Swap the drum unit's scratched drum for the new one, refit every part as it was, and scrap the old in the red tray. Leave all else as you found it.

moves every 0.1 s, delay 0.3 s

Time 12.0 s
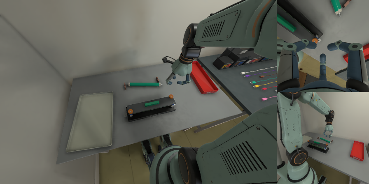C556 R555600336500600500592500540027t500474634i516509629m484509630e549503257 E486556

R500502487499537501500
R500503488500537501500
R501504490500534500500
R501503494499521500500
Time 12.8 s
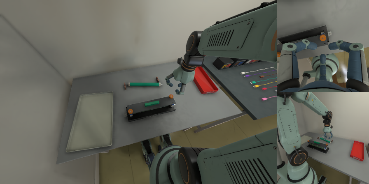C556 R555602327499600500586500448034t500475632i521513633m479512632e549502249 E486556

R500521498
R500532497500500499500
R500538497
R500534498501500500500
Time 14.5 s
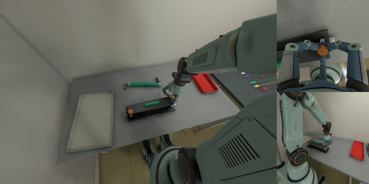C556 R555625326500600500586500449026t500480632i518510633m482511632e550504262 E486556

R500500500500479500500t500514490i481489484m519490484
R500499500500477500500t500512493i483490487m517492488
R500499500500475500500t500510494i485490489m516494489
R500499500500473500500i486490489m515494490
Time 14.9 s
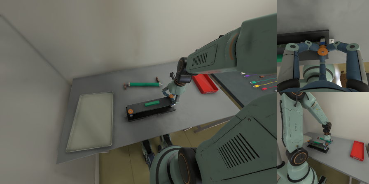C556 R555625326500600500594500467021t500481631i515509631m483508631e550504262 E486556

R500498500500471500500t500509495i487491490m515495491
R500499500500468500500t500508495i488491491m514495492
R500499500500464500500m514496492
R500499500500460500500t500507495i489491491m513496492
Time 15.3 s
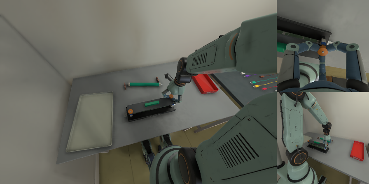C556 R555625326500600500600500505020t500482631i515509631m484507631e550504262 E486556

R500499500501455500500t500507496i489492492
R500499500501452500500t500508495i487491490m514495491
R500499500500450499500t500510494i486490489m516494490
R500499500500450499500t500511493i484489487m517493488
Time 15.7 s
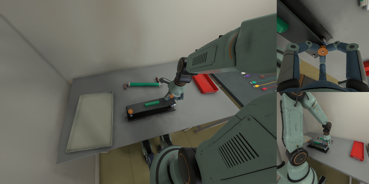C556 R555625326500600500581500559020t500482631i515509631m484508631e550504262 E486556

R500499500500449500500
R500499500500450500500m516494489
R500499500500449500500
R500499500500450500500t500510494i485490488
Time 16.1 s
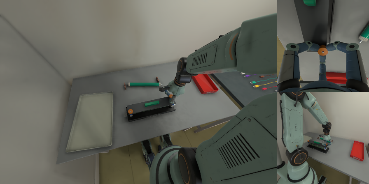C556 R555625326500600500519500598020t500482631i516508631m485508631e550504262 E486556

R500499500500451499500
R500499500501449499500
R500499500500450500500
R500499500500450500500
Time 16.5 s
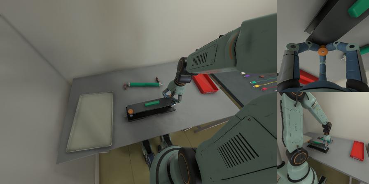C556 R555625326500600500446500584020t500482631i516508631m485508631e550504262 E486556

R500499500500450500500
R500498499501449500500
R500499500500449500500
R500499500500449500500
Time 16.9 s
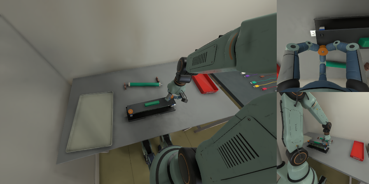C556 R555625326500600500403500524020t500482631i516508631m485508631e550504262 E486556

R500498500501450500500m515495489
R501499500501450500500
R501499500500450500500
R500498500500453500500
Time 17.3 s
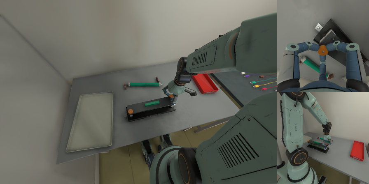C556 R555625326500600500414500449020t500482631i516508631m485508631e550504262 E486556

R500499500500471500500
R501499500501489500500
Rt500507495i487491490m513496491
R501499500500500500500t500506496i490492492m511497493
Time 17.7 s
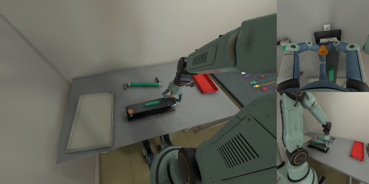C556 R555625326500600500466500406020t500482631i516508631m485509631e550504262 E486556

Rt500505497i491493494m509497495
R500499500500501500500t500502499i497498498m504499498
Rt500499500i501500500m499500500
R501499500500502500500t500497500i502501500m498501500
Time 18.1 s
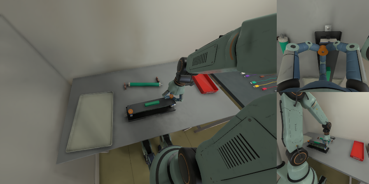C556 R555625326500600500470500404020t500482631i516508631m484509631e550504262 E486556

R501499500500506500500t500497500i502501500m497501500
R500500500500525500500
R500500500499545500500m499501499
R500500500499553501500t500499500i501501500m499501500
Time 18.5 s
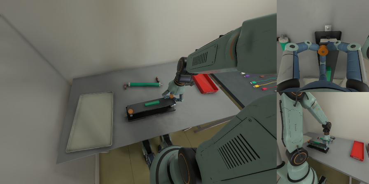C556 R555625326500600500468500405025t500479631i518510632m482510632e550503261 E486556

R500500500500555500500i501501500
R500500500500556500500
R500500500500555500500t500499501i501501500
R500500500500555500500m499501501
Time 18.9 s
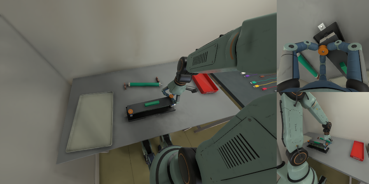C556 R555625326500600500417500444028t500478631i519510632m481511631e550504262 E486556

R500500500500555500500
R500500500500554501500
R500500500500556501500
R500500500500556500500
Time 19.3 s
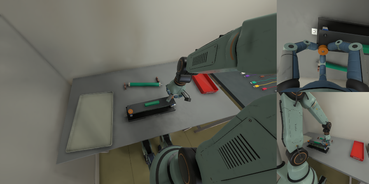C556 R555625326500600500403500524030t500477632i520511632m480511632e550503261 E486556

R500500500499556500500
R500499500499556501500
R500499500500555500500
R500500500500555500500
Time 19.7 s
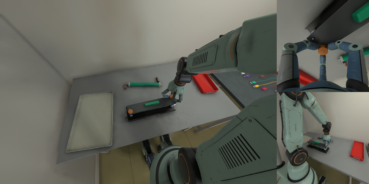C556 R555625326500600500453500588031t500477632i520511632m480512632e550503261 E486556

R500500500500554500500
R500500500500555500500
R500500500500556500500
R500500500500556500500
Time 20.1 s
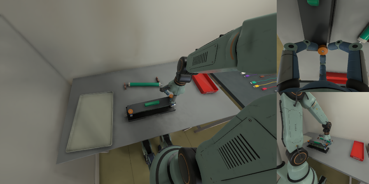C556 R555624326500600500533500594031t500477632i520511632m480512632e550503261 E486556

R500500500500555500500
R500500500500556500500
R500500500500555500500
R500500500500554500500
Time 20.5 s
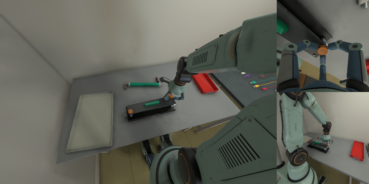C556 R555624326500600500592500538031t500477632i520511632m480512632e550503261 E486556

R500500500500556500500
R500500500500554500500
R500499500500555500500
R500499500500556500500
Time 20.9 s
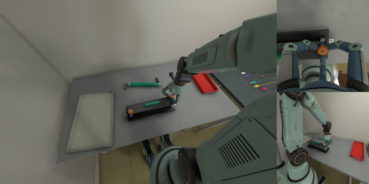C556 R555624326500600500590500457031t500477632i520511632m480512632e550504261 E486556

R500500500500551500500
R500500500500532500500
R500500500500511500500
hold
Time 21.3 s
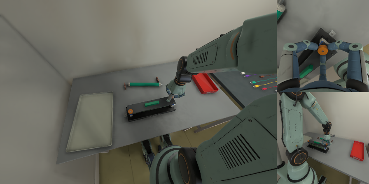C556 R555624326500600500530500404031t500477632i520511632m480512632e550503261 E486556

hold
R500501500t500505500i496498500m504498500
R499502500500499500500
R499501500500498500500m504498500
R500500500500495500500t500501500i500500501
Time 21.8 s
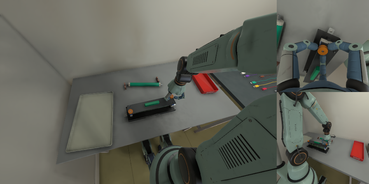C556 R555624326500600500511500401031t500477632i520511632m480512632e550503261 E486556

R500500500500489500500t500504497i492495495m508495495
R500501500500481500500t500510493i485491489m515491489
R500500500500466500500t500513492i482489486m518490486
R500499500501453500500t500511493i484491488m516492488
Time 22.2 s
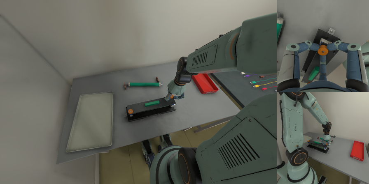C556 R555625326500600500518500402024t500481632i518510633m483510633e550504261 E486556

R500499500501448500500
R500499500500447500500t500511493i484491488m517491487
R500499500500447500500t500512492i483491487
R500499500500446500500
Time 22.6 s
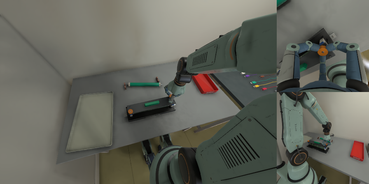C556 R555625326500600500568500426020t500482631i515509631m484509631e550504262 E486556

R500499499500446500500t500511493i484491488
R500499500501446500500t500510493i485492489m516492488
R500499500501446500500
R500499500500446500500
